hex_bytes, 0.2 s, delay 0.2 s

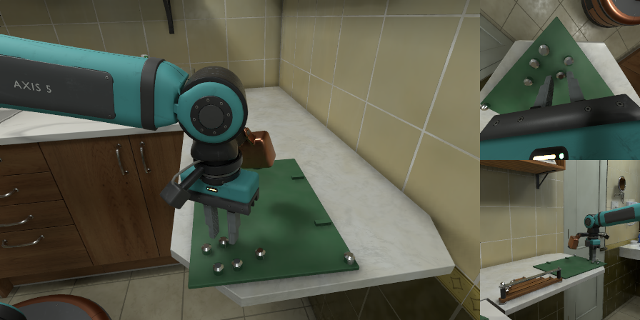R -37 322 324, 0 100 0, -92 -1 39, 26. Camera 1270, -1 49 87, 100 3 0

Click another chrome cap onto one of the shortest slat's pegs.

7FA80180E800800800C3A
